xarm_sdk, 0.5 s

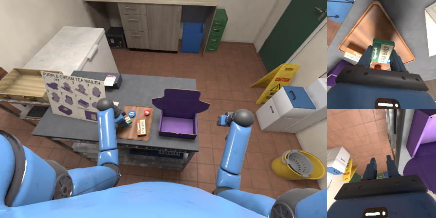R 487 -285 150, 38 -1 -93, 1 100 0, 30. L 482 294 69, 13 -16 -98, 78 63 0, 50. Base. Camera 100 7 837, 55 6 -83, 10 -99 0
right.set_servo_cartesian([487.0, -284.6, 150.2, -179.9, 22.2, 179.2])
right.set_gripper_position(274)
left.set_servo_cartesian([482.2, 293.8, 69.1, 179.9, 12.1, 129.2])
left.set_gripper_position(453)
base.move(0.0, 0.0, 0.0)

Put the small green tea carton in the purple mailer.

right.set_servo_cartesian([487.0, -284.4, 150.4, -179.9, 22.2, 179.2])
left.set_servo_cartesian([482.6, 277.6, 76.6, 179.9, 12.3, 133.1])
left.set_gripper_position(366)
base.move(0.0, 0.1, 0.0)
